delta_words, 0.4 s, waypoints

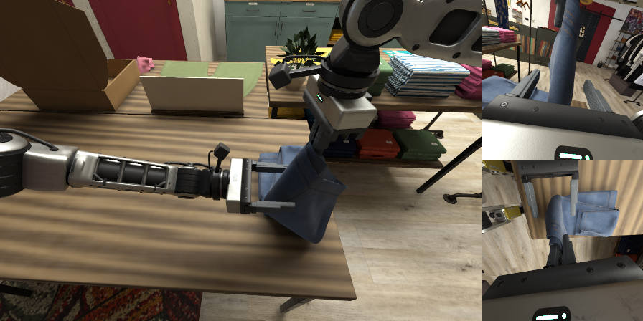R 134 257 253, -1 100 0, -12 0 99, 4. L 94 349 235, 100 0 -5, -5 0 -100, 85. Base. Head 0 49. Camera 1342, 0 75 66, 100 0 0

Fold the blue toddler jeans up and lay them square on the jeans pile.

R right 0 tipaway 0 open 1 L down 1 close 3 E501500
